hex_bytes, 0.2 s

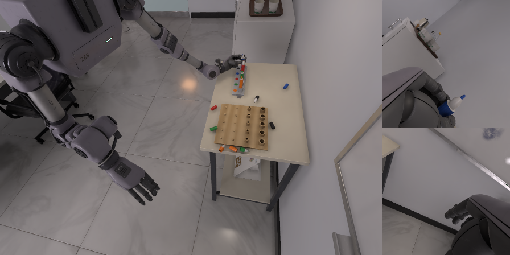R -236 641 295, 0 100 0, 88 0 -47, 96, tips 15 -12 123, 26 105 124, 5 106 125, -16 106 122, -40 102 103. L 253 739 1113, 98 -2 -22, -22 5 -97, 2, tips 16 -41 122, 22 -59 124, 5 -57 124, -12 -43 56, -28 -40 50. Base. Camera 849, -8 77 63, 100 10 0

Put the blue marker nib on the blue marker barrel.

8008008008008008000008008008008008008008008008008008008008008008007FD8018157FE785779FFF80080080080080080080080D7FC800800800800800800800800800
